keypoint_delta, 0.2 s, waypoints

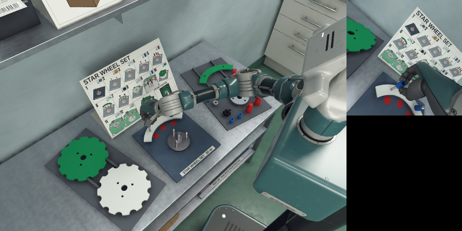R -97 929 657, -4 100 3, -74 -5 67, 10, tips 15 35 124, 24 61 125, 6 59 125, -10 43 55, -22 42 51. Base. Camera 1812, 0 80 59, 100 -1 0

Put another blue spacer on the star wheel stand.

R500506498492499507506500494t502510497i499493498m500498499r500500500l500500500 B500500500
